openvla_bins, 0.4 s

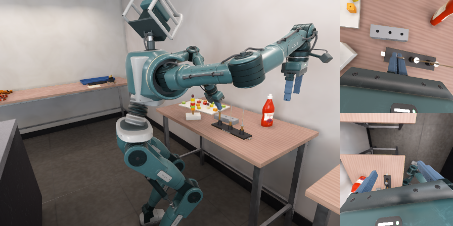R 456 -72 743, 5 94 34, -69 28 -66, 110. L 299 -33 1198, 47 70 53, 52 26 -81, 2. Base. Camera 518, -6 -94 -34

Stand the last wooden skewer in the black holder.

128 128 128 128 128 128 255 131 141 134 128 128 127 1 128 128 128
